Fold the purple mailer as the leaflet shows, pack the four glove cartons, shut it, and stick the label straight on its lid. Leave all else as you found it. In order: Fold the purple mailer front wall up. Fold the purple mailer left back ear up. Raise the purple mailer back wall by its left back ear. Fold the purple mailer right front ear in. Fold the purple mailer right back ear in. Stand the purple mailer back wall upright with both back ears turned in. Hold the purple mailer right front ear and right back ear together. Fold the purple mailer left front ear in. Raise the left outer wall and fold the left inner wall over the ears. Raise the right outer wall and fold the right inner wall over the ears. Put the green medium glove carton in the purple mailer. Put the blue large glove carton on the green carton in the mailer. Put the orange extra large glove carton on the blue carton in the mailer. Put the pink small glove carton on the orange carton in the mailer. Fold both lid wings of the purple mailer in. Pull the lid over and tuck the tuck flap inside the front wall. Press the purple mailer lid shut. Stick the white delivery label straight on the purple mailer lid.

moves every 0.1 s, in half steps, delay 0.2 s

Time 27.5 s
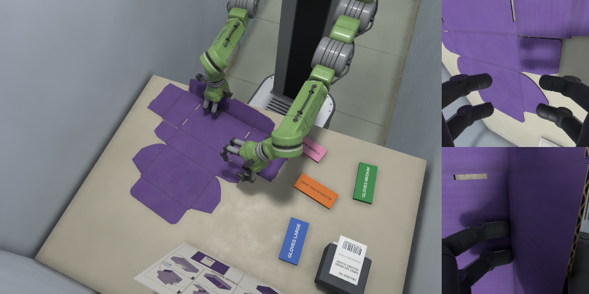C562 R479771436498600497559504581006t519486631i518508632m482509631r482490631e507713510 L492750366441580514558554439048t519532630i518468631m482468630r482532630e568695425

R501500502t500515490i500480483m500479484r500523483
Rt500513491i500479483m500479484r500524482
Ri500481485m500481486r500523483
hold
hold
hold
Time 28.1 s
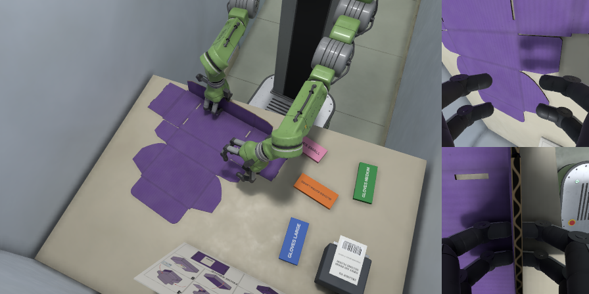C562 R479771436498600497558504581000t519491628i518505629m482506628r482491630e507714511 L492750366441580514559554439048t519532630i518468631m482468630r482532630e568695425

hold
hold
R500498504
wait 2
R501498502
hold
R501496502499500498500
R499480503495500492500 L504502502
R498462504488500484500 L508508502
R496458505485500481500 L508512502
